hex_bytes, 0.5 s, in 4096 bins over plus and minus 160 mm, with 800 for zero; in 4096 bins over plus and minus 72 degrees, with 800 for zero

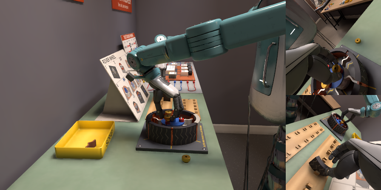R 92 294 1244, 0 100 0, -14 0 -99, 24, tips 15 27 125, 24 66 125, 7 66 125. L 77 307 808, -1 100 0, -94 -1 35, 23, tips 15 -28 124, 24 -67 125, 7 -67 125. Base. Camera 387, -1 27 96, 100 2 0

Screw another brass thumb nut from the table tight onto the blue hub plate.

800800800800800800C108008008008008008008008008007FD7FE7F67F780016FB677FF80C800800800800800800800800800800
